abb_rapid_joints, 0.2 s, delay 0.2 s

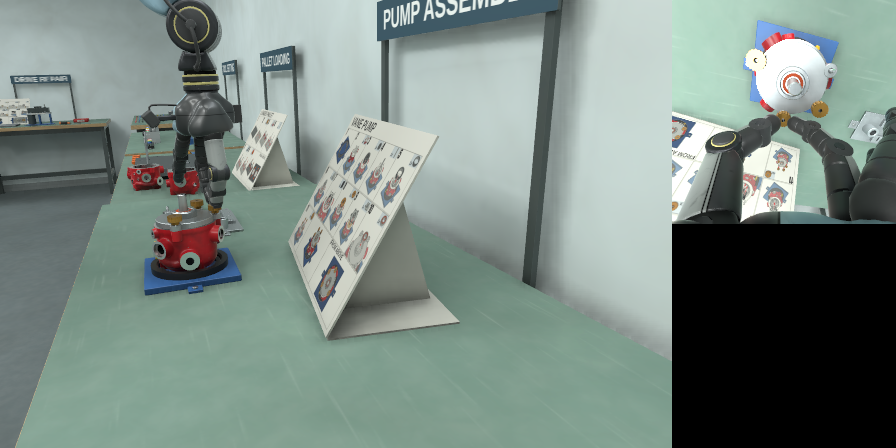R joints 19 25 1 117 -1 38 -112, 603 -178 144, 1 0 -100, -8 100 0, 8, tips 0 -17 176, 30 126 155, 0 15 178, -30 126 155. Torso joints 527. Base. Camera 437 -1064 338, 40 87 -28, 90 -42 -2
MoveAbsJ [19.2,24.7,1.2,116.6,-0.8,38.3,-112.1], vmax, fine, tool0;
g_MoveTo 8.0;
Set_thumb [0.0,-16.7,176.0];
Set_index [30.3,126.1,155.2];
Set_middle [0.0,14.6,178.4];
Set_ring [-30.3,126.3,155.0];
Set_torso [527.3];
Set_base [0.0,0.0,0.0];

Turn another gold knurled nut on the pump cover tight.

MoveAbsJ [16.3,25.3,-2.4,116.6,1.6,37.6,-98.5], vmax, fine, tool0;
g_MoveTo 8.1;
Set_thumb [0.0,-16.7,175.2];
Set_index [30.3,125.6,156.1];
Set_middle [0.0,14.6,178.3];
Set_ring [-30.3,126.4,154.9];
Set_base [-0.2,-0.1,0.0];
